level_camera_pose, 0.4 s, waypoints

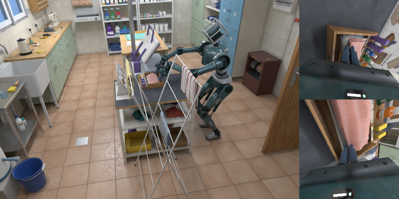R 27 1074 2331, -52 85 -7, -84 -53 -13, 5. L 59 1063 2129, -56 82 -8, -81 -57 -13, 4. Base. Camera 1134, -2 52 85, 100 4 0
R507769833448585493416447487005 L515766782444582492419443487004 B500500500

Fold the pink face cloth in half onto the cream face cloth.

R505764833443582492419443487000 L514761782443582492419443487000
